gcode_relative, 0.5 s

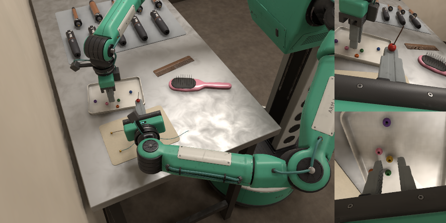R 705 -13 32, 0 0 -100, -11 -99 0, 24. L 631 135 115, -9 -99 -12, -99 8 10, 0. Base. Camera 716 741 789, -18 -62 -76, -95 31 -3

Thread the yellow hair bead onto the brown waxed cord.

T1 G91 G1 X1.3 Y0.0 Z-12.3
